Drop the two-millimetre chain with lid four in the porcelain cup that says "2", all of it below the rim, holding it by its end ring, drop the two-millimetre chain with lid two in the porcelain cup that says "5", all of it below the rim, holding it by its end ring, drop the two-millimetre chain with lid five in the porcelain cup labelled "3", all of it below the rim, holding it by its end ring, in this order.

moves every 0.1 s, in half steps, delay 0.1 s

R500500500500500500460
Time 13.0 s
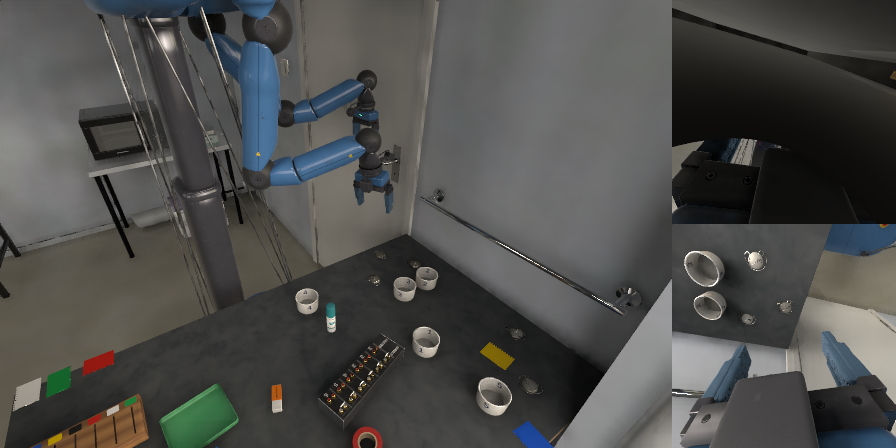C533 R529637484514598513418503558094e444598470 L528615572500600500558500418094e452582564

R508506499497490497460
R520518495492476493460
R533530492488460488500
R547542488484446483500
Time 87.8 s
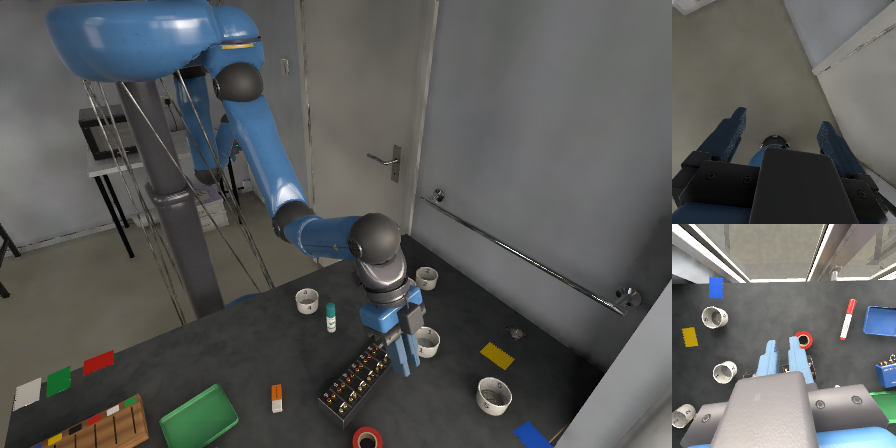C533 R525625332524593473425500434016e474603411 L384657641503592539600500492094e377629543

hold
hold
hold
hold
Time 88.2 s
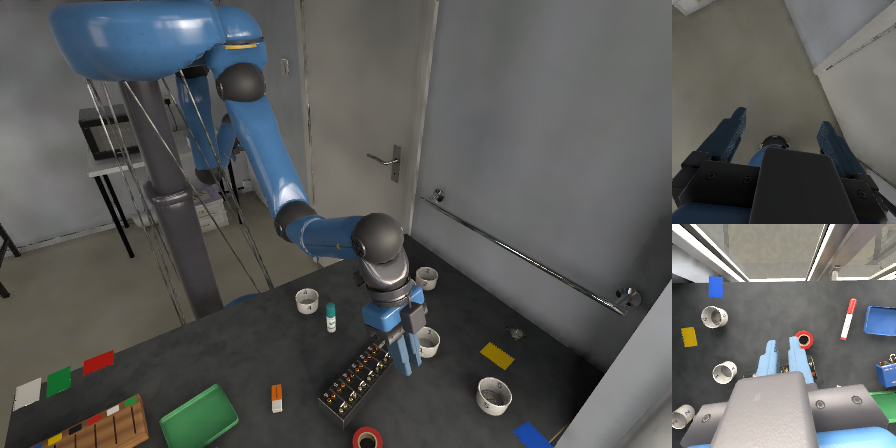C533 R527626333524593473425500434016e474603411 L386658642503592539600500492094e378629543

hold
hold
hold
hold
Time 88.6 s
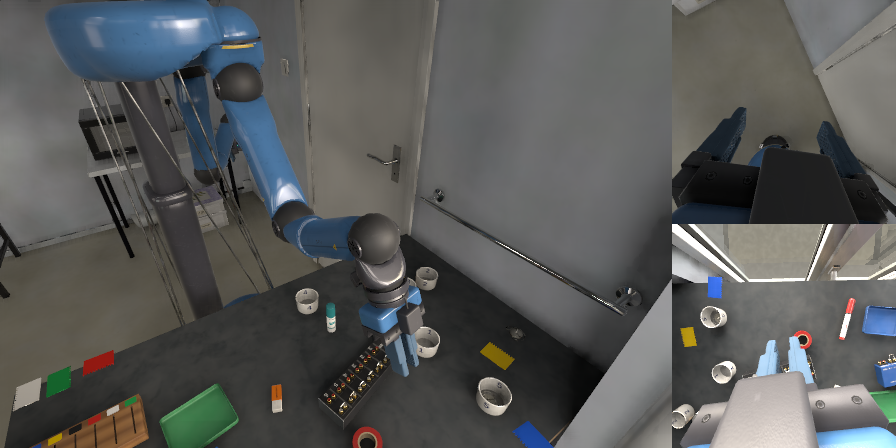C533 R526625333524593473425500434016e474603411 L385658642503592539600500492094e377629543

hold
R501504522500496500500
R502510548500492500500
R505518575503486501500
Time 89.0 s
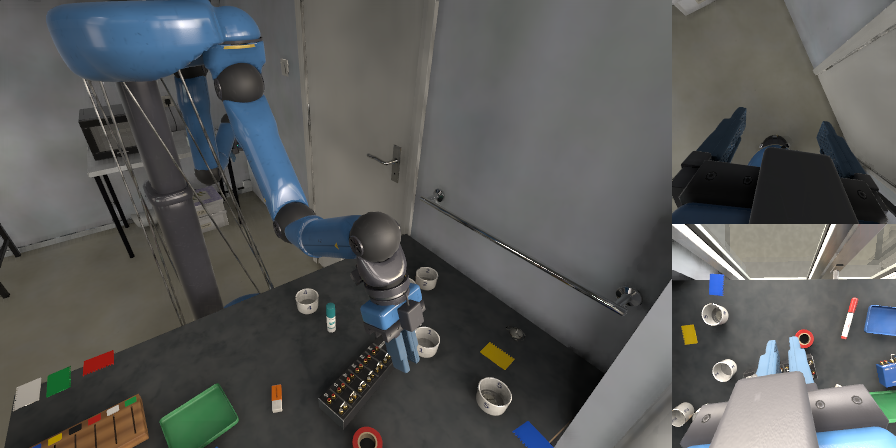C533 R527627338524593474427500432016e473606414 L385657641503592539600500492094e378629543

R509524593503482501500
R511528607502482499500
R509528614502480499500
R508528617503478501500
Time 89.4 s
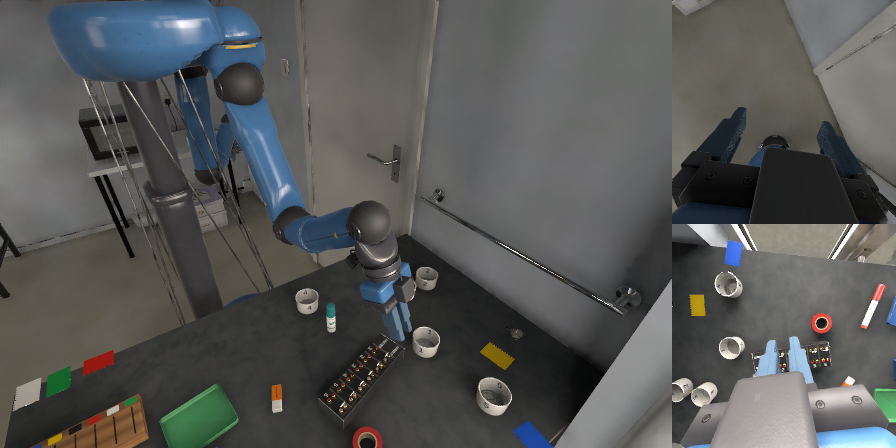C533 R529632360528593478437501422016e469616428 L386658642503592539600500492094e378629543

R507530619503478501500
R509530619502478499500
R509530619502478499500
R508530617502478499500
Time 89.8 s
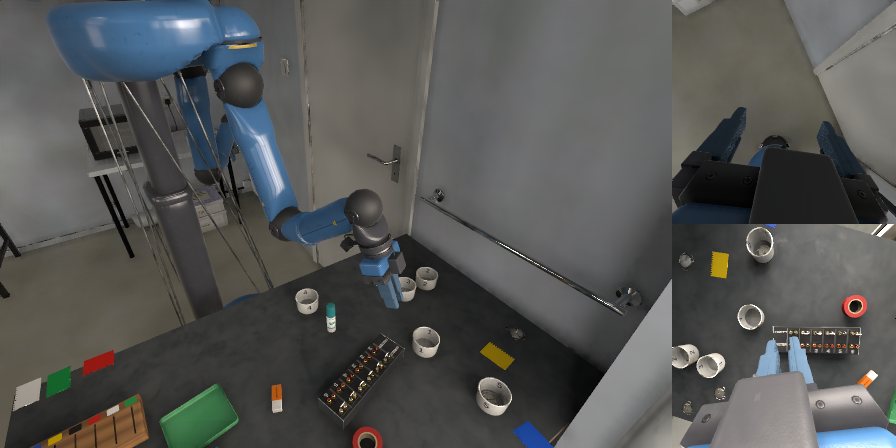C533 R530639386531594484451501413016e463624444 L385658642503592539600500492094e378629543

R508530617502478499500
R508530617501478497500
R509530619503478497500
R509530619503480497500
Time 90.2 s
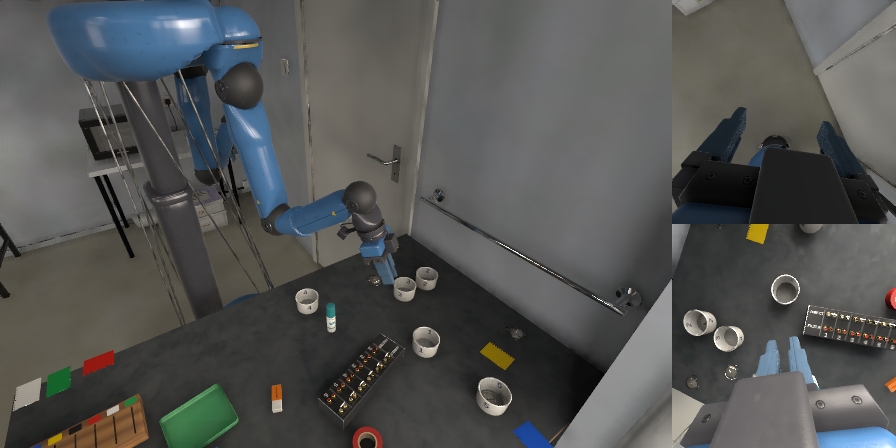C533 R532645412535593490466502406016e453628458 L385658642503592539600500492094e378629543

R508530617501480497500
R508530617501478497500
R508530617501478497500
R510530616500478496500
